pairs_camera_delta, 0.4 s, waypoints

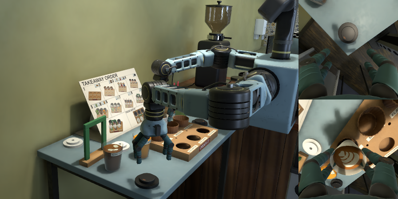R 45 79 1357, -3 96 28, 99 -1 12, 62, tips 19 -39 131, 19 39 131, -19 39 131, -19 -40 131. L 11 186 1023, -3 95 30, 95 -6 29, 85, tips 19 51 131, 19 -50 131, -19 -51 131, -19 50 131. Base. Camera 612, 4 -95 -30

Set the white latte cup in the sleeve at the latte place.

R: position x=-1 y=+36 z=+11 rotation rx=+0.2 ry=+0.0 rz=+0.0 grip=-15 thumb thumb_x=+0 thumb_y=+6 thumb_z=+0 index index_x=+0 index_y=-12 index_z=-1 middle middle_x=+0 middle_y=-12 middle_z=-1 ring ring_x=+0 ring_y=+13 ring_z=-1 | L: position x=+0 y=+0 z=+0 grip=+1 thumb thumb_x=+0 thumb_y=+1 thumb_z=+0 index index_x=+0 index_y=+0 index_z=+0 middle middle_x=+0 middle_y=-1 middle_z=+0 ring ring_x=+0 ring_y=+1 ring_z=+0 | base forward=+0 left=+0 turn_left=+0.0
